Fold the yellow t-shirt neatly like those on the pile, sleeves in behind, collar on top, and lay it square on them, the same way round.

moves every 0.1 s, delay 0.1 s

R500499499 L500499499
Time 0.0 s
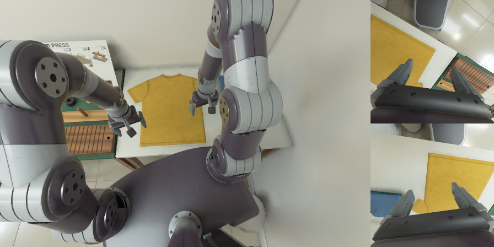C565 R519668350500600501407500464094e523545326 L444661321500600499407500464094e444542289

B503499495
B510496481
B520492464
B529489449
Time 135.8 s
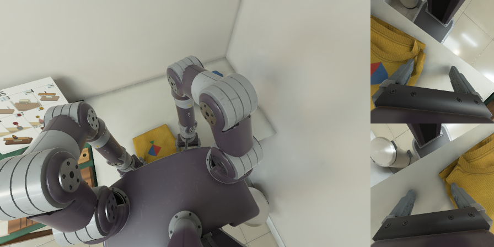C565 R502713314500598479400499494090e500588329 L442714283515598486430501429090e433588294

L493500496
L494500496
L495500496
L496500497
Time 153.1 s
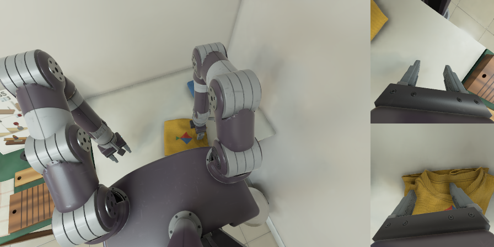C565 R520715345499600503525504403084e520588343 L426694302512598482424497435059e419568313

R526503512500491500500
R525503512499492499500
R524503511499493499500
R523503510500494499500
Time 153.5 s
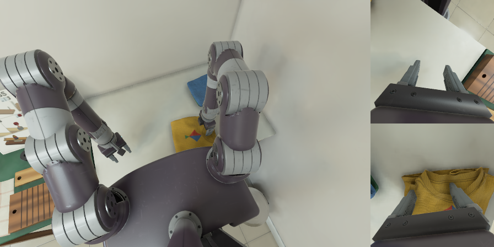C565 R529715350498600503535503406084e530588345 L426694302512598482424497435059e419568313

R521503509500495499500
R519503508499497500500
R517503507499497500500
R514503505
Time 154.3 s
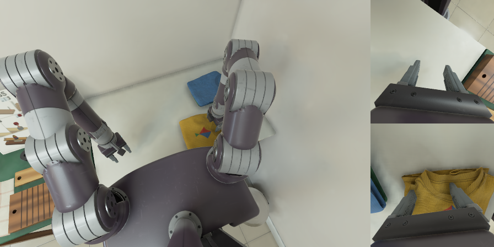C565 R539715354498600503542504409084e540588347 L426694302512598482424497435059e419568313

hold
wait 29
R501503499 B501500499
R500503498 B502499498
R498503498 B503498496
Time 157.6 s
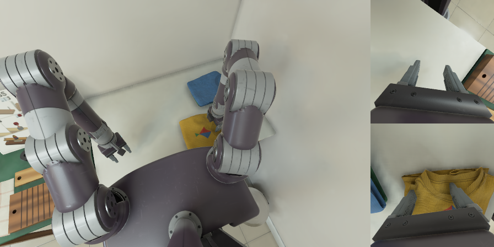C565 R539715354498600503542504409084e539588347 L426694302512598482424497435059e419568314

R497503497499499500500 B504498494
R496503495499498500500 B506498493
R494503494 B507497492
R493503493500498500500 B509496490
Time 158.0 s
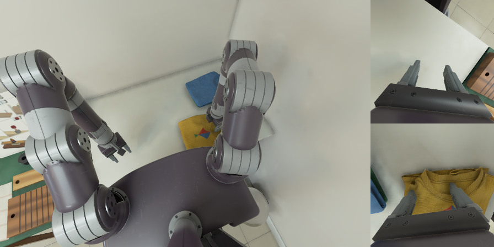C565 R537715353498600503544504410084e537588346 L426694302512598482424497435059e419568314

R492503492500497500500 B510496489
R491503491499497500500 B510495487
R490503490499497500500 B511495486
R490503489500497500500 B512494485
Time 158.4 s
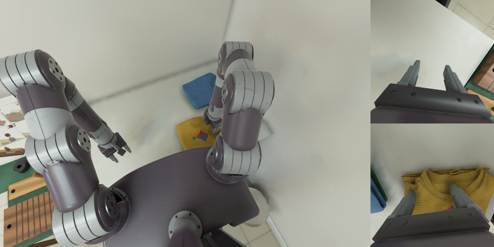C565 R533715350498600503547503412084e534588345 L426694302512598482424497435059e420568314

R490503488499497500500 B513494484
R489503488499497500500 B514494484
R489503487499497500500 B514494483
R488503486500496499500 B515493482
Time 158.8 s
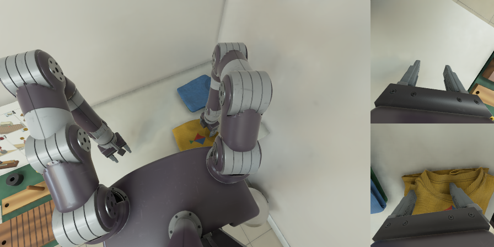C565 R528715345498600503551504414084e529588344 L426694302512598482424497435059e420568314

R488503486500496500500 B515493482
R489503485499496500500 B515493482
R488502485499496500500 B515493481
R488503485499496500500 B515493481
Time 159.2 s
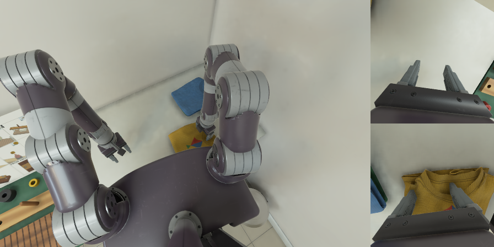C565 R523715340498600503556504417084e523588342 L426694302512598482424497435059e420568314

R489503485499496500500 B515493482
R490502484499497500500 B515493482
R490502485499497500500 B515493482
R491503485499496500500 B514494483
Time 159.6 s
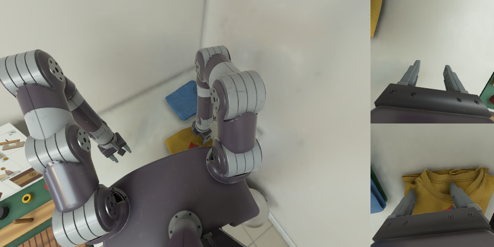C565 R517715334498600503560503420084e517588340 L426694302512598482424497435059e420568314

R492503486500496500500 B513494484
R492502486500497500500 B513494485
R493502487499497500500 B512494486
R494503488499497499500 B511495487
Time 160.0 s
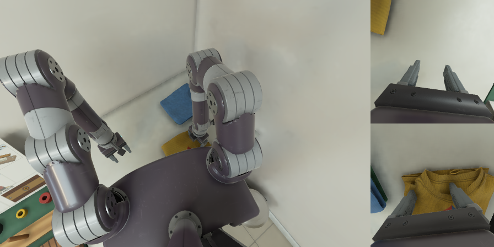C565 R513715329498600503564504423084e511589337 L426694302512598482424497435059e420568314

R494502489 B510496488
R495502490499498500500 B509496489
R496502491499498500500 B508496490
R497502492499498500500 B506497492
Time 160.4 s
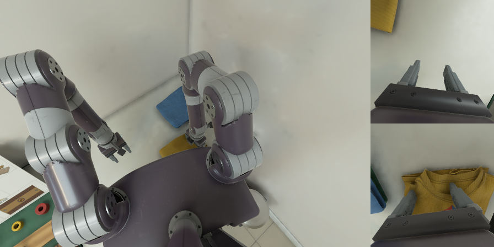C565 R510715324498600503567504426084e506589334 L426694302512598482424497435059e419568313

R498503494 B505498494
R499502495 B504498495
R500502496 B503499497
R501503497500499499500
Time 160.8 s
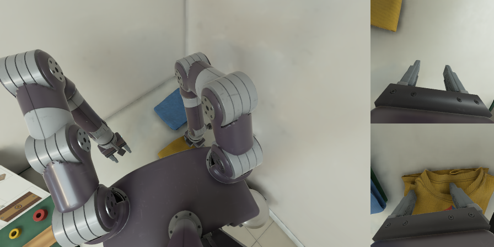C565 R509715323497600502568504427084e505589334 L426694302512598482424497435059e419568313

R501502498
hold
R501503499
R501503499499500500500
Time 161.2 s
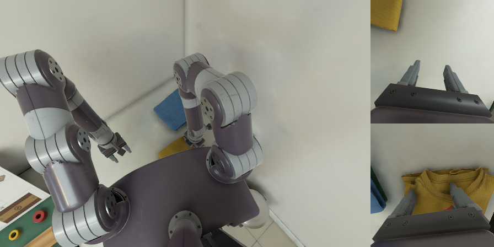C565 R509715323498600503568504427084e504590333 L426694302512598482424497435059e419568313

hold
hold
hold
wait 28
R503503500
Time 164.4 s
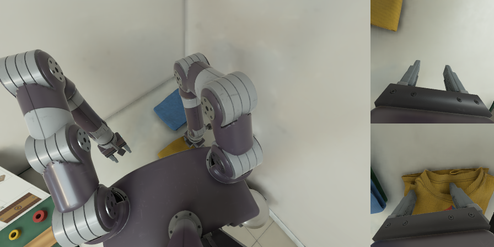C565 R509715323497600503568504427084e504590333 L426694302512598482424497435059e419568313

R505503502
R508502505499499499500
R510503508
R512503510500498499500
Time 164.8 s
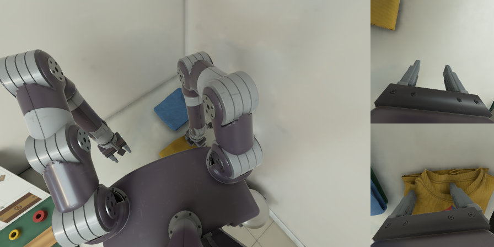C565 R512715325498600502569503428084e508589336 L426694302512598482424497435059e419568313

R514502510500498500500
R516503512499498500500
R517503514499497499500
R518502514500497499500
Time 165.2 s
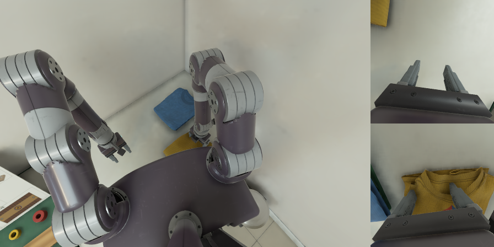C565 R518715330497600502572503431084e517589339 L426694302512598482424497435059e419568313

R518503514500498499500
R519503515500498499500
R519502516500498499500
R519503516500498499500
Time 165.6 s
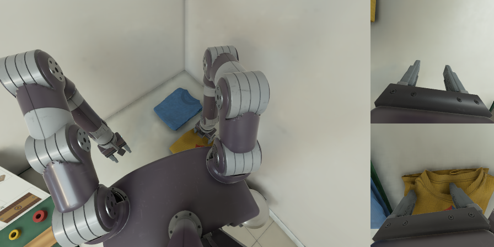C565 R525715336497600502574504433084e527588341 L426694302512598482424497435059e419568313

R519503515
R518502515500499499500
R518503515500498499500
R517503514
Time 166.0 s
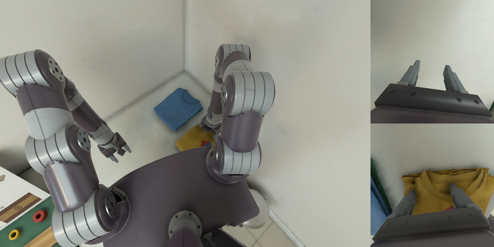C565 R533715343497600502576503435084e535588343 L426694302512598482424497435059e419568313

R515502513500499499500
R513503511
R512503510
R510502508
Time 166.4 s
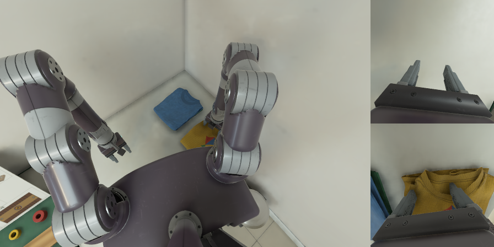C565 R538715347497600502577503436084e540588344 L426694302512598482424497435059e419568313

R508502506500499500500
R505502504
hold
hold
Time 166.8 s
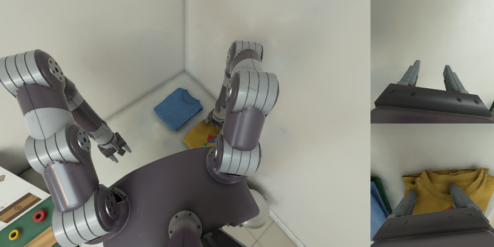C565 R540715349497600502577504437084e541588345 L426694302512598482424497435059e419568313

hold
hold
hold
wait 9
R501501500 L504499501500502500500
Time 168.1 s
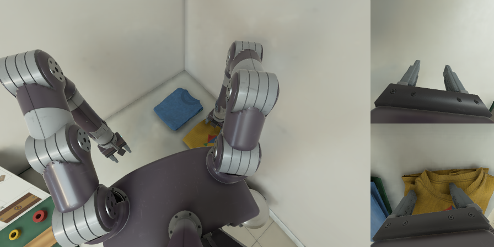C565 R540715349497600502577503437084e541588345 L426694302512598482424497435059e419568313

R501500500 L508499502501505500500
R501499501 L511500503501507500500
R501497500 L513500504501508500500
R501495500 L516500505502510500500
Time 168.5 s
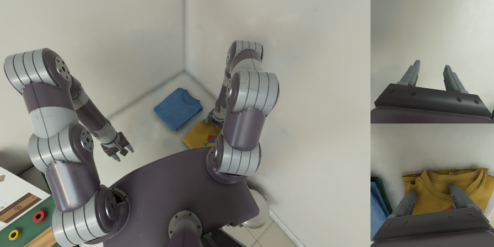C565 R540714349497600502577503437084e541587344 L430694303510598482419498442059e424568314

R501494500 L518499506502511499497
R500493499 L520499506502512499500
R500493499 L521500507503514499500
R500493499 L523500507503515499500
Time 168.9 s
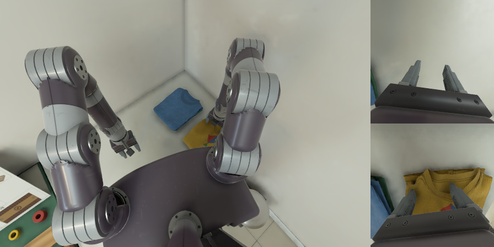C565 R540711349497600502577503437084e541585343 L439694306507598483409500458056e434568316

R500493499 L524500508503515499500
R499494499 L526500509503516499500
R499494499 L527500509503517499497
R500494499 L528501509503518499500
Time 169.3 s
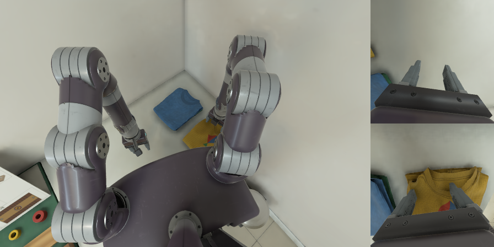C565 R540709349498600502577503437084e541582343 L450695310504599486402501481054e447568316

R500495499500501499494 L528501509503518499500
R499496500 L529500509503519499500
R497496501499502500495 L530500510503519499497
R496496502499502500500 L530500510503517499500
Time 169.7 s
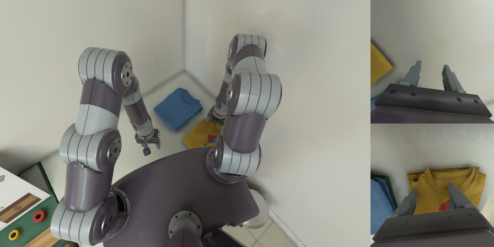C565 R539707350498600501576502435073e540580343 L464696315501599490401503513050e460569315

R496497503500502499495 L530500511503516499500
R495498503500502499500 L530501510502515499500
R495498503500502500495 L529501509502515499500
R495498503500503500500 L529501510503515499500
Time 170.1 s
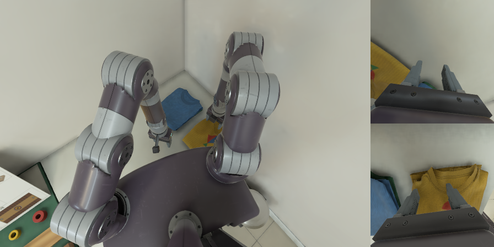C565 R538706351499600501574501433063e538580344 L475696318500600492405503533050e471570312

R496499502499502499495 L529502509503514499497
R497499502500502499500 L527502507503513500500
R497498502500502500496 L526502506502513500500
R496499501500502500500 L525502506502512499500
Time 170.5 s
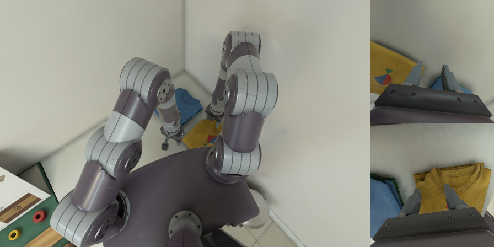C565 R536706353500600500572500430054e536580344 L487698322499600496414501551047e479572309

R496500501500501499496 L523502506502512499500
R497499502500501499500 L521502505502511499500
R498498501500502500500 L519501504502509499500
R498499500 L517501504502508499500
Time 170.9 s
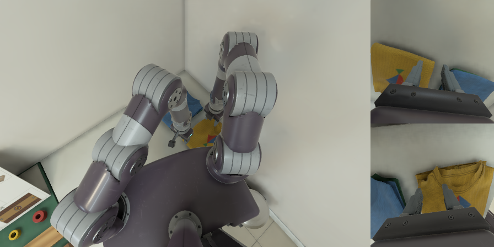C565 R535706354500600500570500428050e534580344 L498699325500600499425501566047e485575307

R498500501500501500496 L514501503501508500500
L511501502501506500500
R498499500500501499500 L509501501501504499500
L505500500
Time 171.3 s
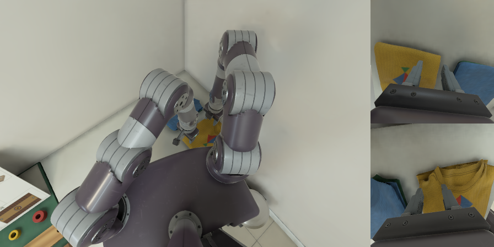C565 R534706355501600500569499428046e533580344 L502700325500600500430500571047e487577306

hold
hold
hold
hold
hold
